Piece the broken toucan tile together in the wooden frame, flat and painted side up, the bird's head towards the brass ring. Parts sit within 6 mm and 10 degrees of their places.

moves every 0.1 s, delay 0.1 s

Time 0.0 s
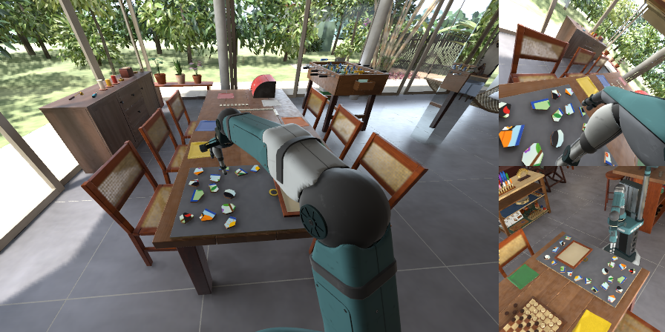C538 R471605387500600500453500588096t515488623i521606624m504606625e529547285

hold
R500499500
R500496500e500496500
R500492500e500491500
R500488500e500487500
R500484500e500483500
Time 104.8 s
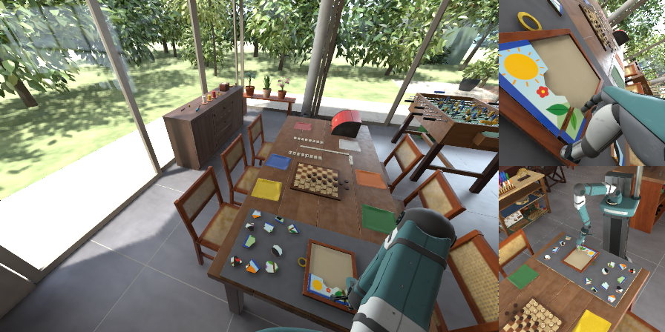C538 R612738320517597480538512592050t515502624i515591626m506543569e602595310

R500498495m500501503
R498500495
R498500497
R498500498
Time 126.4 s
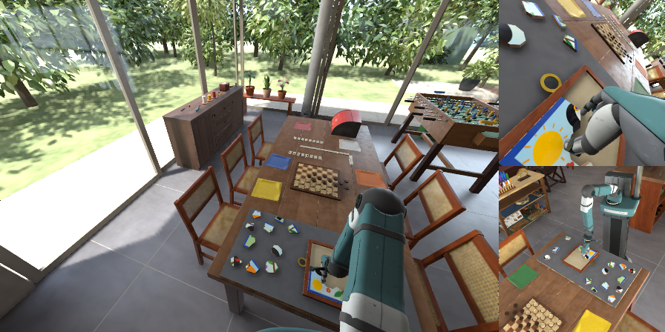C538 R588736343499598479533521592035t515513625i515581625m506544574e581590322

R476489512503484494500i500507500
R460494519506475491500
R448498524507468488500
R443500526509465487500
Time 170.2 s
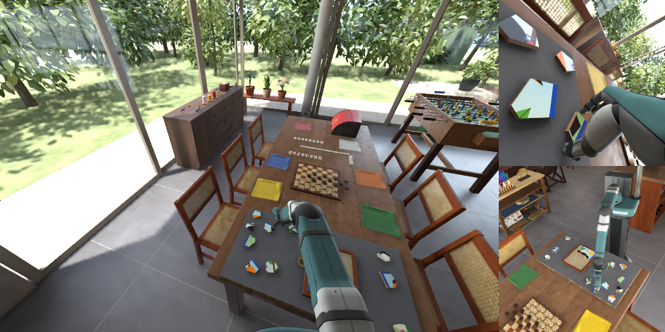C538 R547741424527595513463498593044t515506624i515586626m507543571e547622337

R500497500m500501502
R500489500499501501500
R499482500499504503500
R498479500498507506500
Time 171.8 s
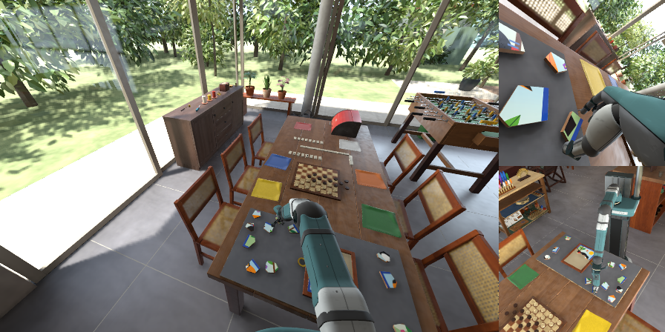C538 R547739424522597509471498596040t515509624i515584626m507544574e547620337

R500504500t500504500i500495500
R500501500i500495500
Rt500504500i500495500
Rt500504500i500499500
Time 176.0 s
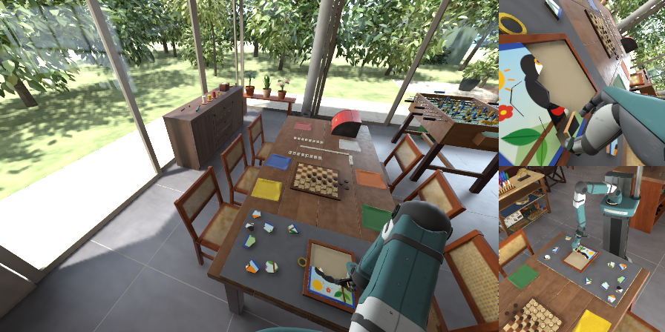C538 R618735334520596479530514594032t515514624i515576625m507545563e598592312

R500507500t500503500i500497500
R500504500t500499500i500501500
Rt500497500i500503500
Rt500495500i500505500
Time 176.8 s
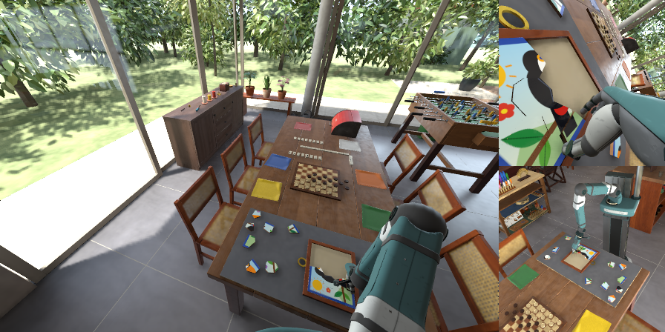C538 R618738334520596479529515595043t515506625i515585626m507543567e599594313

R501498494
R498499493498500501500m500501503
R497499493
R498500494
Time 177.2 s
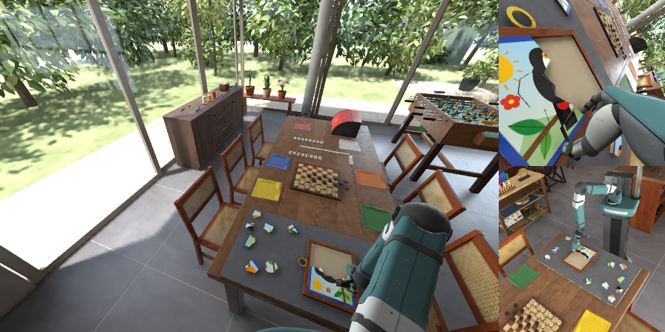C538 R618737332519595474526521594043t515507625i515587626m507543573e599592312

hold
Ri500499500
hold
hold
R501490501
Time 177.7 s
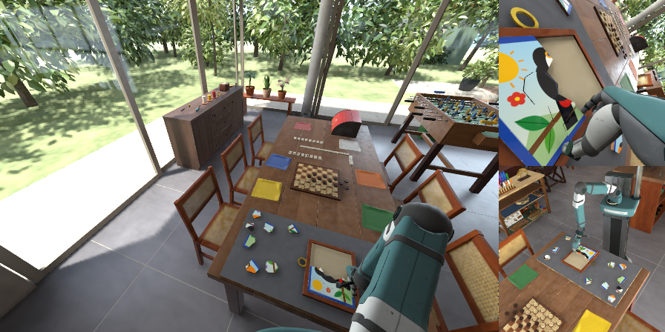C538 R617737330519595474526521594043t515507625i515587625m507544574e599592311

R499482503500499500500t500499500i500501500
R488484505501497499500
R473490506501494499500
R457495508502490499500
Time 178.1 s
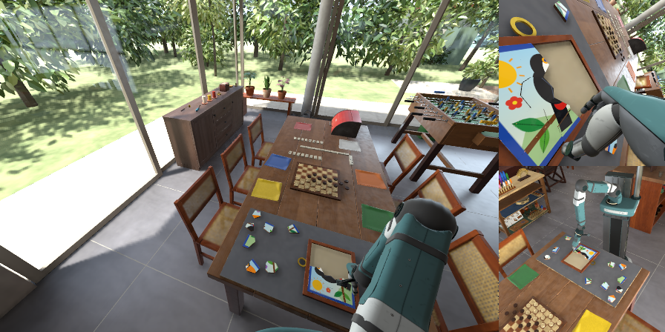C538 R615732332520595475524520595044t515507625i515587626m507544574e597587311

R444499509503487499500
R437500510503484499500
R435500511503483499500
R435501511504483500500
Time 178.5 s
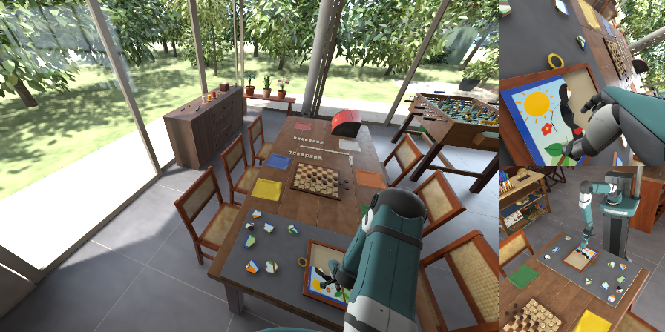C538 R595730335526595482507517598044t515506625i515587625m507544574e584587319

R435501511504482500500
R435500511504482500500
R435500511504482501500
R435500510503481501500
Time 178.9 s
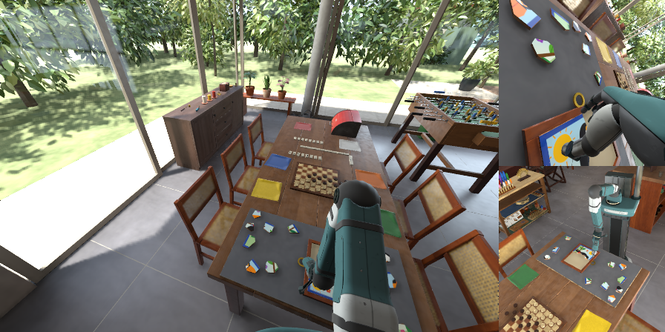C538 R569730340530595495482511598044t515506625i515587625m507544574e565589327

R435501510503481501500
R435501511504482501500
R435500510504483502500
R435500510504483502500
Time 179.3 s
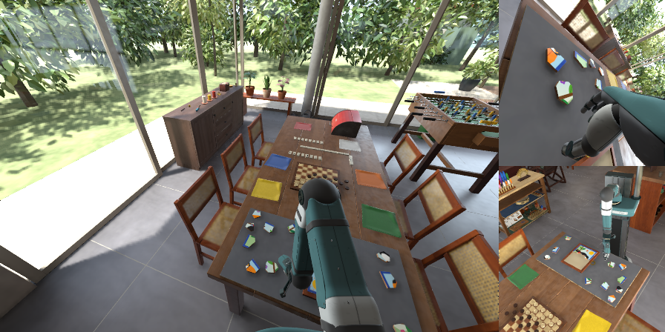C538 R543731344529595507456507590044t515506625i515587625m507544574e543590330

R435500511504484502500
R439500510503486502500
R444500509502488502500
R456503506502491502500
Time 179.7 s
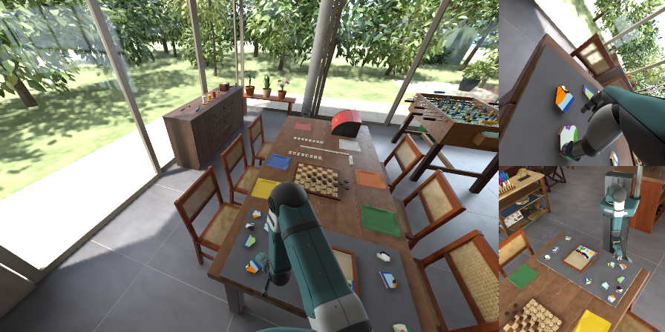C538 R517731349524595518437501577044t515506625i515587625m507544574e524591327

R468506504502493502500
R483505502
hold
R499500499
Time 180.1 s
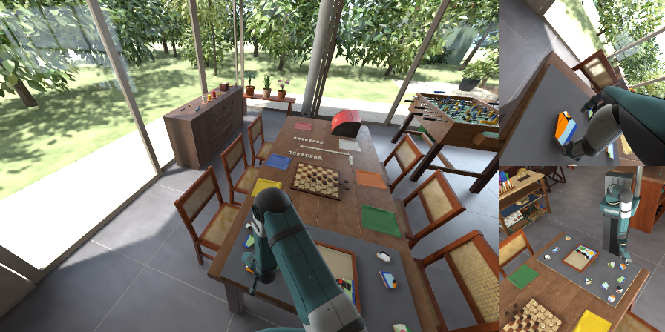C538 R504732351520595522429498570044t515506625i515587625m507544574e515593324

hold
R500502500
R502509503500501500500
R504517505
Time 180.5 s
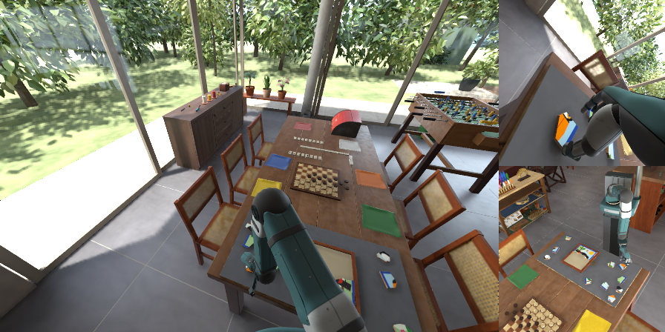C538 R503733351520595523429498570044t515506625i515587625m507544574e515594325

R504518504500501500500
R502516501t500503500i500497500
R500511500i500496500m500500499
R500507500t500503500i500496500m499500500
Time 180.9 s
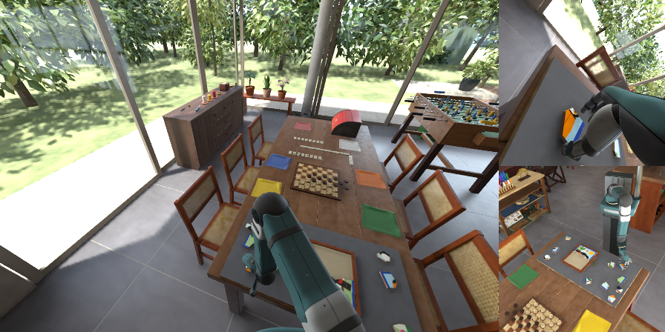C538 R504739352520595522430498571044t515507625i515587625m507544574e515600327

Rt500503500i500495500
Rt500503500i500495500m500500501
Rt500503500i500495500
Rt500504500i500495500
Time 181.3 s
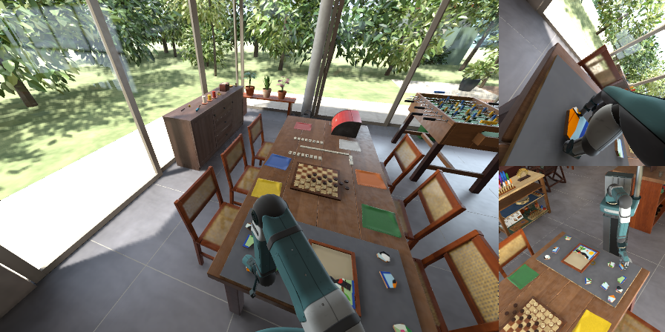C538 R504741353520595522430498571038t515510625i515581626m506544574e515602328

Rt500499500i500499500
Rt500504500i500496500m500500499
Rt500508499i501492499m500500497
R500501500501499499500t500511499i501490499
R499501499506492495500m500500497
R499501497511484490500t500512499i501489498m500500497
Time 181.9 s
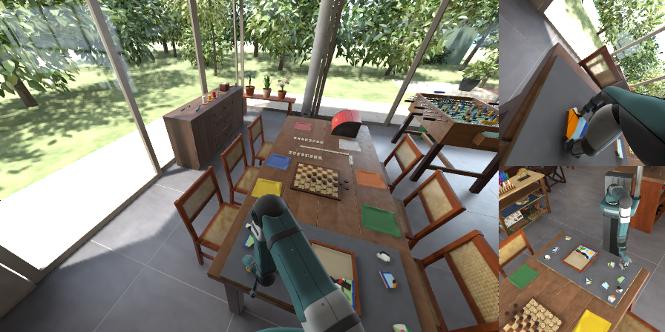C538 R505741353521595524429498570035t515511624i515578625m506544572e515602328

R499502496516480488500m500500497
R499503496517481488500t501509499i501492499
R499501497511488492500t500503500i500497500m500500501
R499501499505495497500t500499500i500501500m500500502
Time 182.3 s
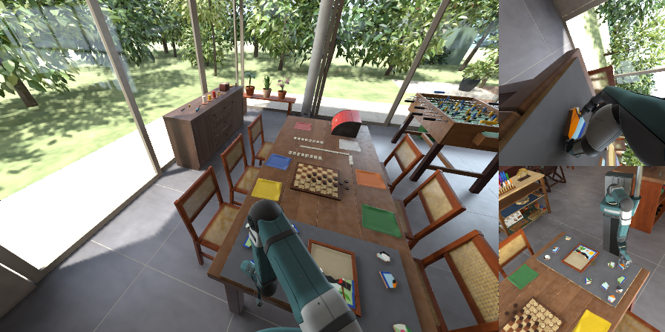C538 R504741352526583549413499549035t515512624i515578625m506544569e512608328

R500500500t500496500i500503500
Rt500495500i500505500
Rt500494500i500508500m500500502
Rt500498500i500506500m500500503
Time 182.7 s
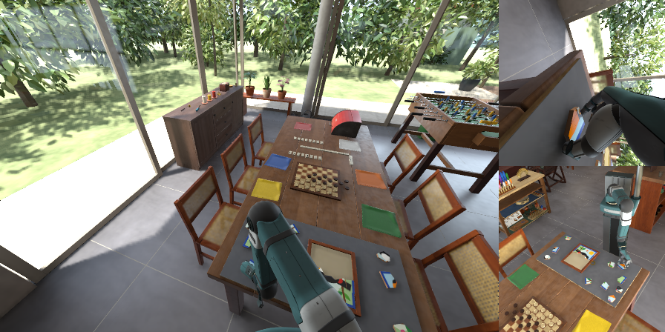C538 R504741352526582552412499547041t515507624i515583625m506544571e512609328

hold
Rt500501500
R500499500t500501500m500500501
R500497500t500501500
R500489500499502502500
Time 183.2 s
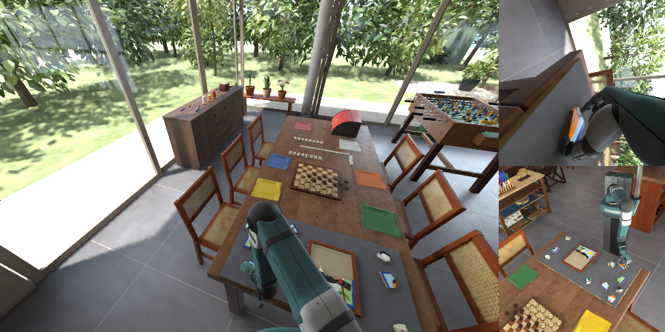C538 R504741352526582551412499547045t515506624i515587625m506544574e512609328

R501483500497505505500
R502486501495512511500
R504494502492519518500
R505498503489526524500
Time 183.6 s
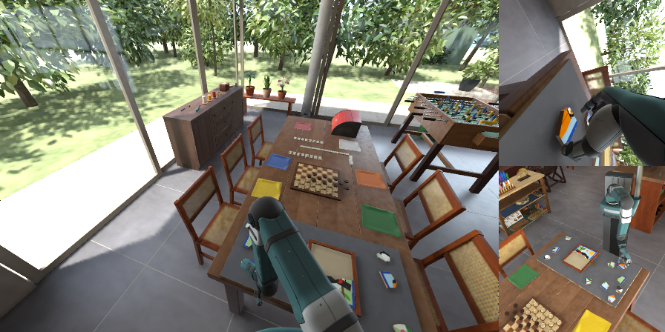C538 R505736352523586546417494555044t515506624i515587625m506544574e513604327

R506498503488531529500
R507499502488533531500
R508499501488534532500
R508497501488534532500
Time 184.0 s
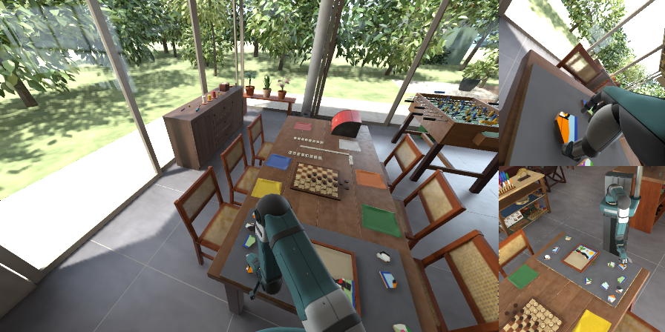C538 R506736352501597524453479586044t515506624i515587625m506544574e517603329

R508495500489533532500
R508494499490531530500
R507495499491528528500
R506496499493522522500
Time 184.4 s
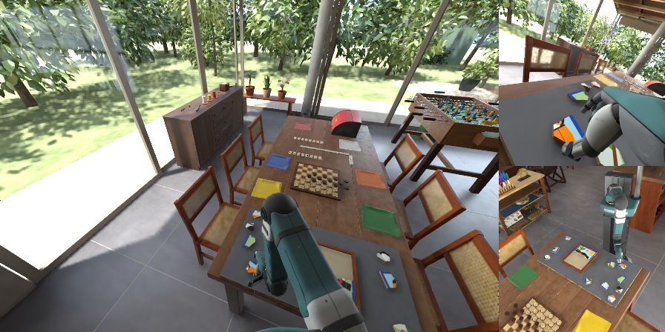C538 R508734352466593516507486599044t515506624i515587625m506544574e522604331

R504497499495515515500
R503499499497508508500
hold
hold
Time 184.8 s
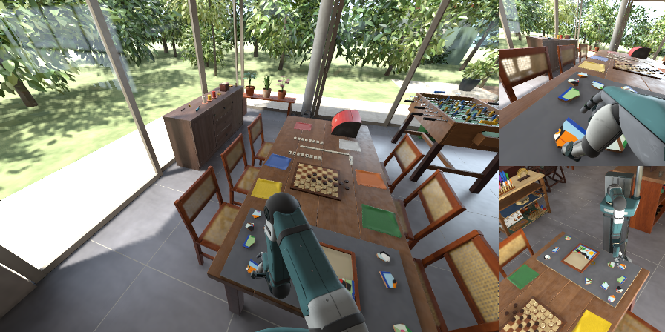C538 R509732352449584519533498595044t515506624i515587625m506544574e524604331

hold
hold
R494509503500498500500
R489517505500497499500
R492519504
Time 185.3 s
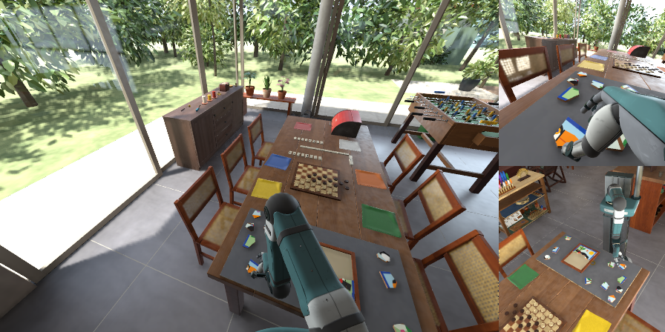C538 R508734352449584519532499595044t515506624i515587625m506544574e523606332

R497515501t500504500i500496500
R500511499
R500507500t500504500i500496500
Rt500505500i500495500
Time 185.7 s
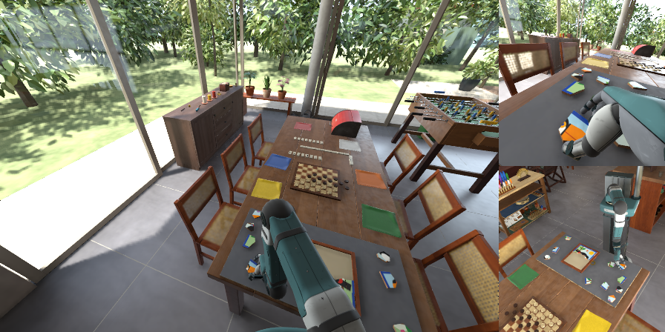C538 R506741353449584518530499595040t515509624i515584625m506544574e521612332

Ri500495500
Rt500504500i500495500
Rt500499500i500499500
Rt500504500i501496500
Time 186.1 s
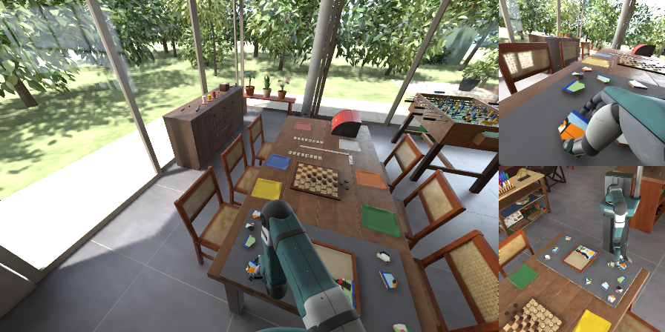C538 R506741353449584517530499595035t516512624i515580625m506544574e521613332

Rt500508499i501493499m500500497
Rt500511499i501490499
R500500500500499499500m500500497
R500499501499494493500t500512499i501489499m500500497
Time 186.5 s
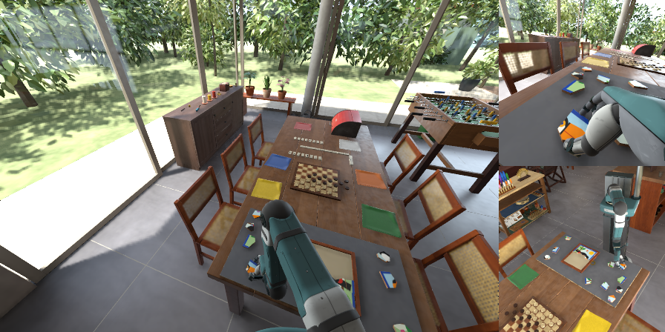C538 R506741353449584517530499595034t516513624i516578625m506544571e521613332

R499499502497488487500m500500497
R497499502497481480500m500500497
R496498502498475477500m500500497
R496499501499472476500
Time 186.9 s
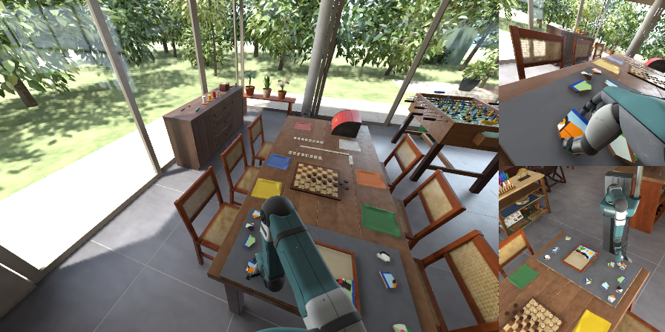C538 R505741353466594506509497600033t518514624i516578625m506544568e521608331

R496499501501472477500t497511499m500500497
R496499500503475481500
R497500500503480486500t499508499i500492499
R498500499502489492500t501502500i500497500m500500501
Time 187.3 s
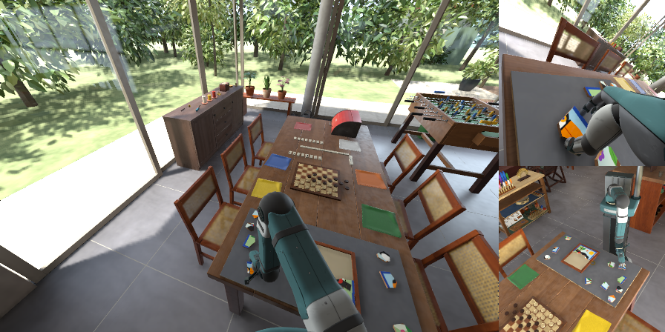C538 R505741353495600501471498596032t515514624i516578625m506544565e519601329

Rt502499500i500501500
Rt502496500i501503500
R499500500500500500500t501495500i501505500m500500501
Rt500494500i500507500m500500504
